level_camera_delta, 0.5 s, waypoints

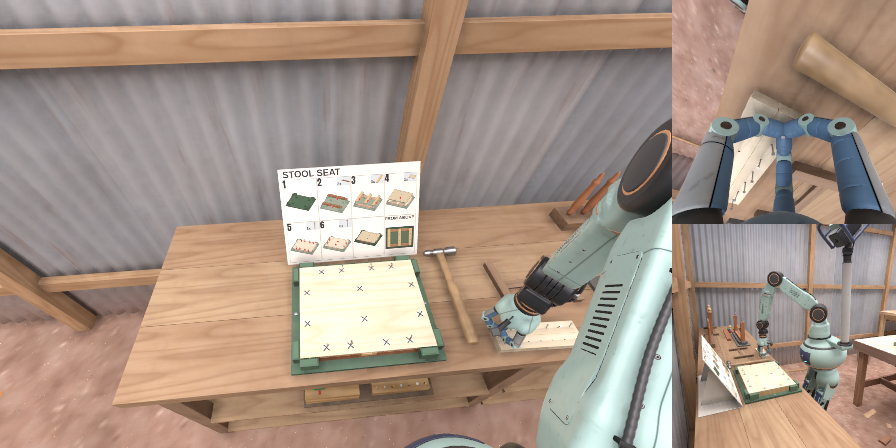R 431 761 306, 0 100 0, -6 0 100, 0, tips 0 -7 132, 6 3 132, -7 4 132. Base. Head -5 48. Camera 1564, 0 74 67, 100 0 0

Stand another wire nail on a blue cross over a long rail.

R500498500500500500516t500518484i478487476m522487477 B500500500
